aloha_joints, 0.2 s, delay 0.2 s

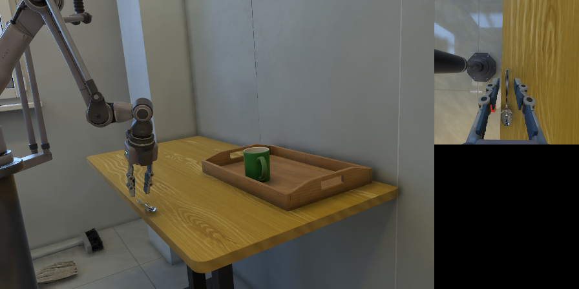R joints -23 42 163 17 100 70, 295 201 776, -28 20 -94, 70 71 -6, 30. Camera 773 -634 1078, -27 94 -21, 96 26 -9
[-0.401, 0.727, 2.841, 0.305, 1.752, 1.221, 0.28]

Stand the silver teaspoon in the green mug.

[-0.402, 0.794, 2.895, 0.304, 1.752, 1.221, 0.28]
